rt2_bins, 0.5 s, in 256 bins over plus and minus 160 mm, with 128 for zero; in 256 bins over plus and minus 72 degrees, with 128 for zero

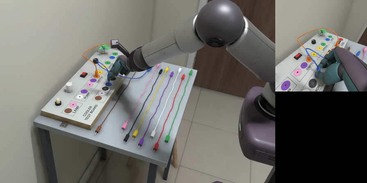R 648 -70 888, 54 15 -83, 26 -97 -1, 1, tips 15 36 124, 16 58 125, 7 45 65, -10 43 58, -22 42 52. Base. Camera 288 787 1534, 22 -76 -61, -94 -32 7

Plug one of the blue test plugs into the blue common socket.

0 128 128 129 138 127 128 255 128 128 128 128 128 128 128 128 128 128 128 128 128 128 128 128 128 128
